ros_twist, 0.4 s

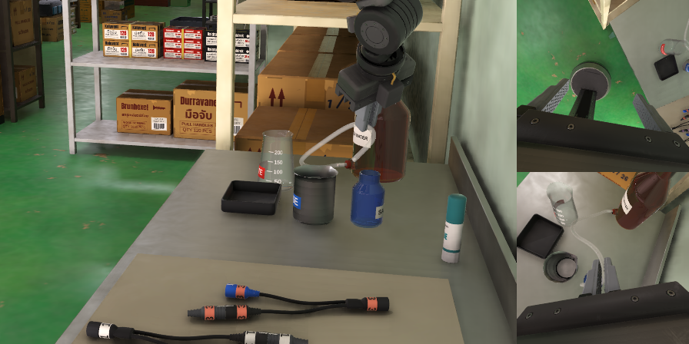R 597 -533 161, 35 47 -81, 94 -14 32, 7. L 453 -65 352, 0 0 -100, 0 -100 0, 110. Camera -239 -1341 429, 58 76 -30, 80 -60 3

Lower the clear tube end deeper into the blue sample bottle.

right_twist: {linear: {x: -0.005, y: -0.001, z: -0.001}, angular: {x: 0.01, y: -0.26, z: 0.45}}
right_gripper: {position: 0.006}
left_twist: {linear: {x: 0.000, y: 0.000, z: 0.000}, angular: {x: 0.00, y: 0.00, z: 0.00}}
left_gripper: {position: 0.110}
